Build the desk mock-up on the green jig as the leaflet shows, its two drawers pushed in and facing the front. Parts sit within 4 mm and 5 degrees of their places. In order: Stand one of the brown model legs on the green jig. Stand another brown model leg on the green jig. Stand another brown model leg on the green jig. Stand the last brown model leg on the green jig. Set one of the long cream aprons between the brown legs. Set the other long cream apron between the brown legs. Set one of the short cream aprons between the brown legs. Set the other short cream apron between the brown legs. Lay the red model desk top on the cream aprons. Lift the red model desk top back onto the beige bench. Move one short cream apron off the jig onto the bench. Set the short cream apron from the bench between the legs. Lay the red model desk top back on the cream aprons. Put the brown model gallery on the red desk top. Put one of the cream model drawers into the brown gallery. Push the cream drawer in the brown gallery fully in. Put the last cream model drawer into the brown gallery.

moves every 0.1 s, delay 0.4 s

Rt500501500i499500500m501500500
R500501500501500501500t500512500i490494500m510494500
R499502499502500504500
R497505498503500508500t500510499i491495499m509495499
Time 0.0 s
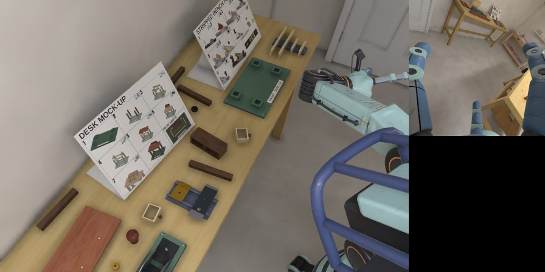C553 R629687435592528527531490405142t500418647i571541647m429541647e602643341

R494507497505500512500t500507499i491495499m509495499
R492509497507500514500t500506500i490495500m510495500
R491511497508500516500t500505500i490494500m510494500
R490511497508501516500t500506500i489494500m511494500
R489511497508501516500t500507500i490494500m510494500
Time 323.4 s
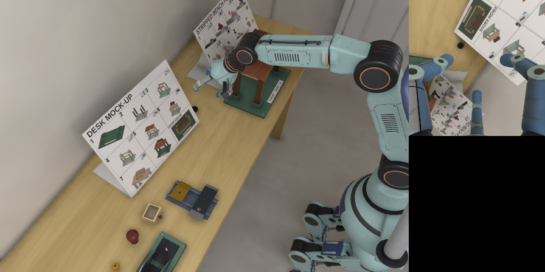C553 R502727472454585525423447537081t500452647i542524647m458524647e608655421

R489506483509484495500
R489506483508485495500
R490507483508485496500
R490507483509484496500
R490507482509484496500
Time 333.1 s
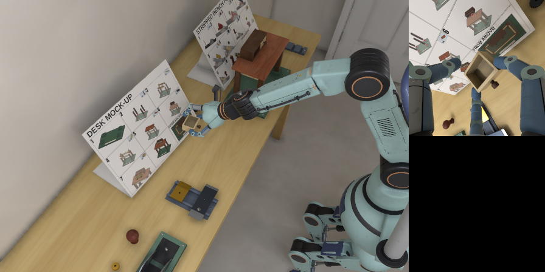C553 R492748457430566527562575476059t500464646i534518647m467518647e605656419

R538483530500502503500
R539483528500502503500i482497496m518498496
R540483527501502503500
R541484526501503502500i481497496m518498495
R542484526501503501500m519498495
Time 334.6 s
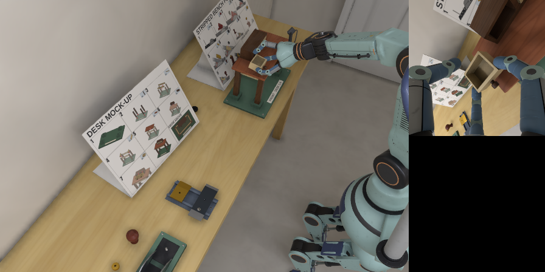C553 R556726512430559539550581469058t500464646i533518647m467518647e632646419

R496505508
hold
Ri476497493
Rm523497493
hold
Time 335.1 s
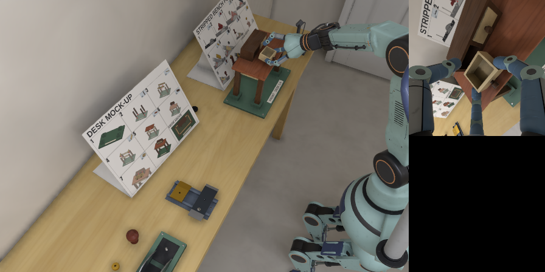C553 R561731524433561542551579466058t500464646i533518647m467518647e629649427

R499500501
R499500501501499502500i475497493m524497493
R498499501502499504500i475497492
R497499501
R496501501i474497492
R495502501m525497492
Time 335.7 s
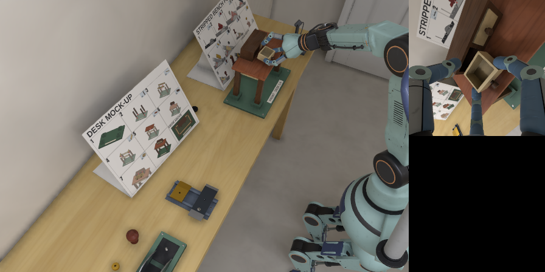C553 R560731524433561543551579466058t500464646i533518647m467518647e629649428

R495502500
R495502499i474497492
R494501499i473497492m526496492
R495500500500498499500
R497499502498497497500i473497491
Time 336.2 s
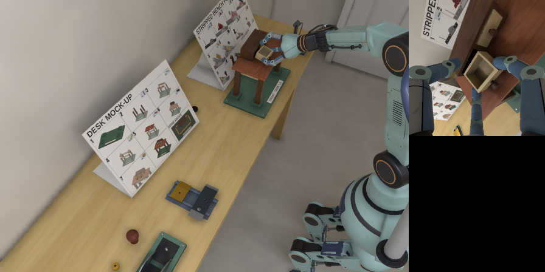C553 R558731525431558543549581468058t500464646i533518647m467518647e628650429

R497498503497497494500m527496492
R497498503496496493500i472497491
R497497503496496492500m527496491
R498497504496496492500
Rm528496491
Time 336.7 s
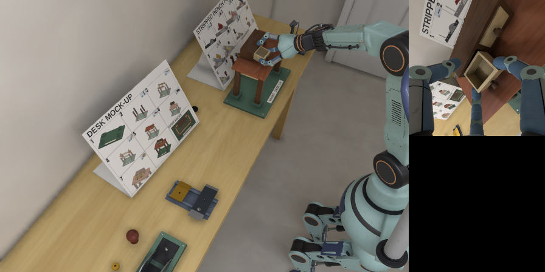C553 R556731525432561540552579468058t500464646i533518647m467518647e628650430

R500500501499499499500i471496491
Ri471496490
hold
R499500500m529496490
R498500501500500499500
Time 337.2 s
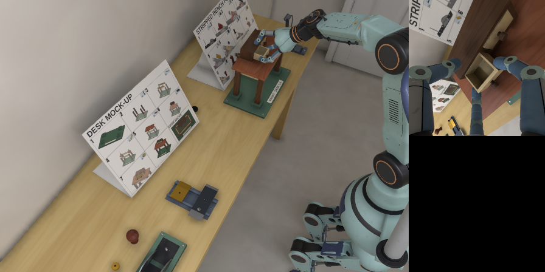C553 R555731526437571532563571467058t500464646i533518647m467518647e626652433

R496500503i470496490
R492499504m530496490
R490499505500500499500
R491500505
R494500504t500493500i475499491m525499491
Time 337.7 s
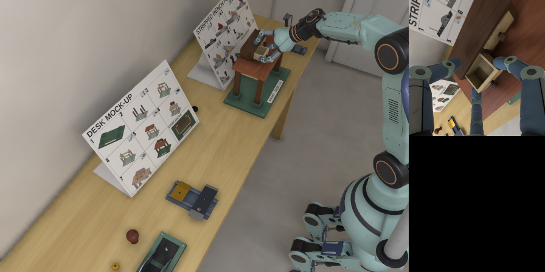C553 R554730527438571532563570467058t500464646i533518647m467518647e626652434

R497499502500501500500t500484500i484505495m516505495
Ri486506495m514506495
R500500500500500500500i488506496m512506496
Ri490504497m510504497
Ri492504498m508504498
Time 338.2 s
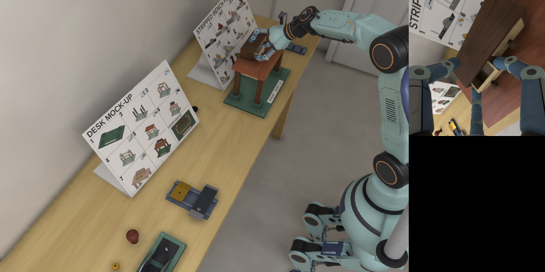C553 R550730529439572532564569467068t500454647i533522646m467522646e624654436

Ri493504499m507504499
Ri495505499m506504499
Ri498502500m503502500
Ri500500501m501501501
Ri502499501m499500501
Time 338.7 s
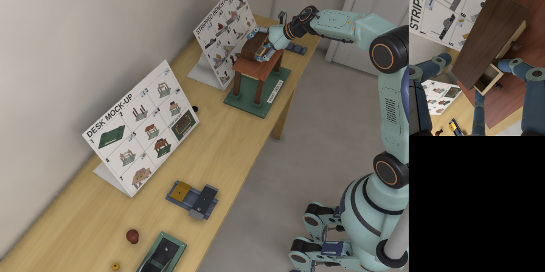C553 R550730529439572532564569467077t500448646i534528645m466528645e624654436

Ri503499501m497499501
Ri504499501m496499501
Ri507498501m493498501
Ri507498500m493498500
Ri506499500m494498500
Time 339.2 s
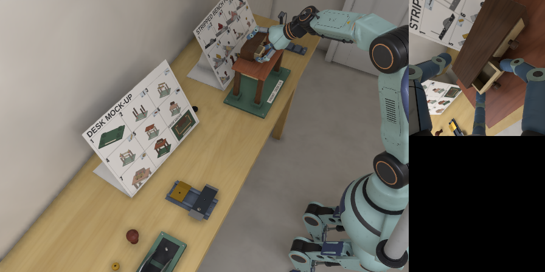C553 R550730529439572532564569467080t500448646i536528646m464529646e624654436

hold
hold
hold
R505499497499500499500
R510499493
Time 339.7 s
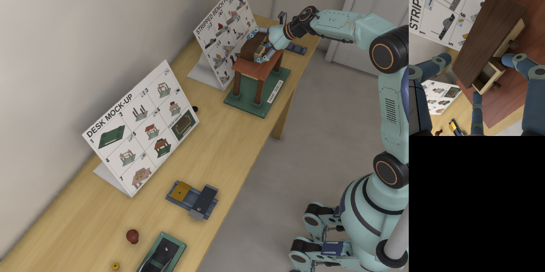C553 R550730529439572532564569467087t500448646i545526647m456526647e624654436

R512500487499500499500
R511501482
R505502478
R498503477
R492503483
R489501489
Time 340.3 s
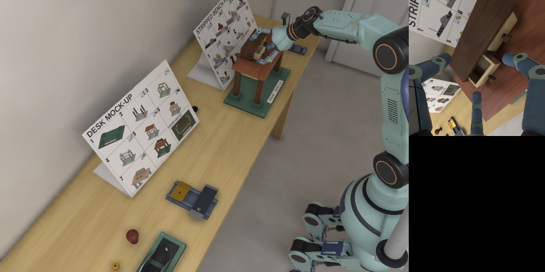C553 R554730525440573531565568466088t500448646i545526647m455526647e627651431

R488500497
R489499502
R489499505
R489498506
R491499505500499500500
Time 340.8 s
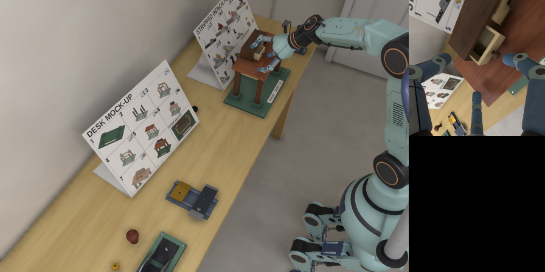C553 R552731516440573531565568466088t500448646i545526647m455526647e627649427

R494500503
hold
hold
hold
R503497499
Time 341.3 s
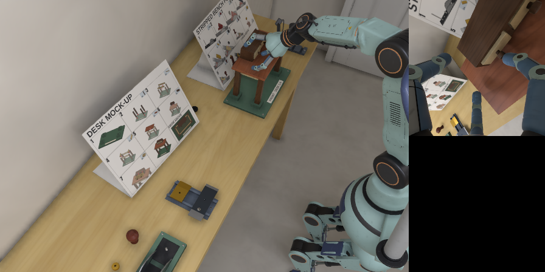C553 R546731518440574531566567466088t500448646i545526647m455526647e624651430

R507494497
R511491495498502501500
R512490494496505503500
R510492497494508505500
R506495500492510506500
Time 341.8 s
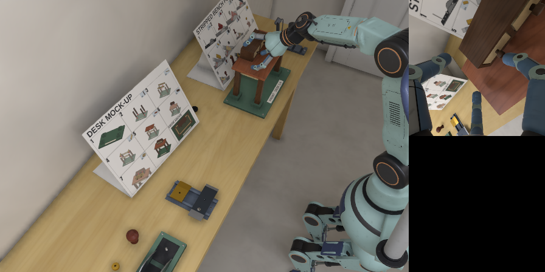C553 R548729517440574531565568466088t500448646i545526647m455526647e625650429

R504497502490511508500
R503497503490512508500
R503497503490513508500
R503498503489513509500
R503498503490512509500
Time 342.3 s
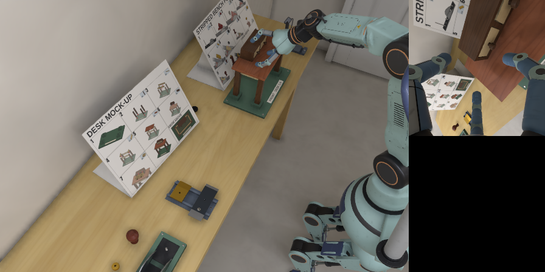C553 R552725517437571531552568448088t500448646i545526647m455526647e628649426

R503498504490512509500
R503498503490512509500
R502498503489512509500
R502498503489512509500
R502499503490512509500
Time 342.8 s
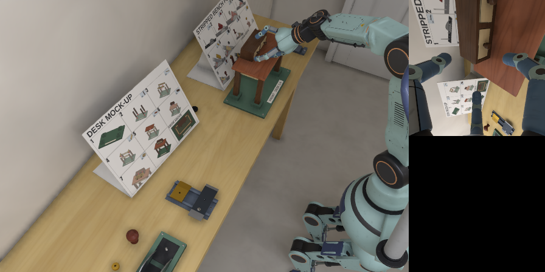C553 R553724519433567532526562426088t500448646i545526647m455526647e629648426

R502499503490512509500
R502498504490512509500
R501498504490512509500
R501498503490512510500
R501498503490512510500
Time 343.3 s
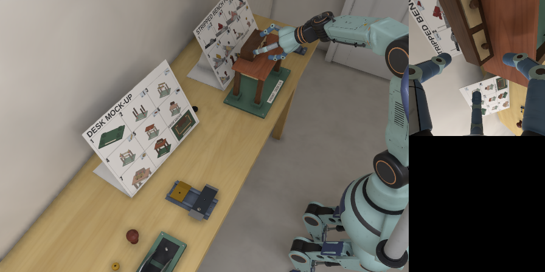C553 R555723521430562535495545411088t500448646i545526647m455526647e630648426

R501498503490512510500
R501498503491512509500
R501498503491512510500
R501498503491511510500
R501498504491511510500
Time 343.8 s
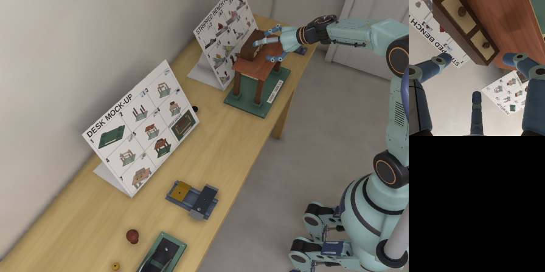C553 R555721523427556540467524408088t500448646i545526647m455526647e630648425

R500498504491512510500
R499498504490512510500
R499497504490512510500
R500497503491512510500
R500497503491512510500
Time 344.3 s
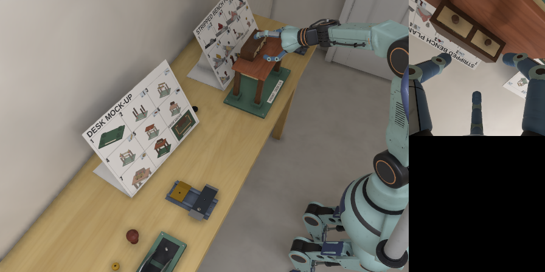C553 R555720525427550546447502415088t500448646i545526647m455526647e630648425

R499497503491513509500
R498497503491513509500
R498496502491512509500
R498496503490512509500
R498496503490513509500
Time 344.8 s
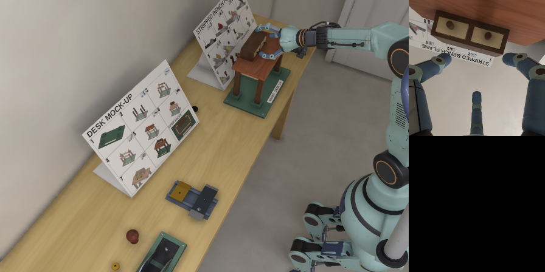C553 R555718527430546554431476432088t500448646i545526647m455526647e630648423

R497496502490513509500
R497496502491513508500
R497496502491513508500
R497495502490513509500
R497495501490513509500
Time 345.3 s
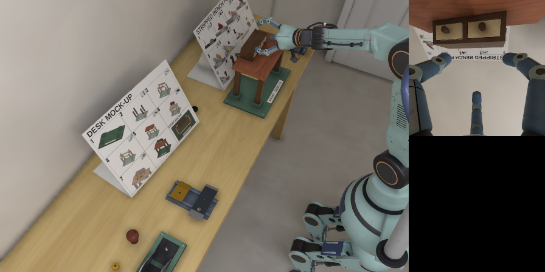C553 R554716528436546561424452456088t500448646i545526647m455526647e630647422

R496495500491513508500
R496495500492513508500
R496496500492514509500
R497496500492514509500
R497496499492514509500
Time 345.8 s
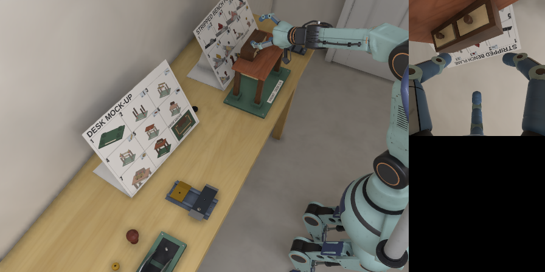C553 R552714529445548568426433489088t500448646i545526647m455526647e629647420

R498496498492514509500
R498497497493513509500
R499498498496508506500
hold
hold
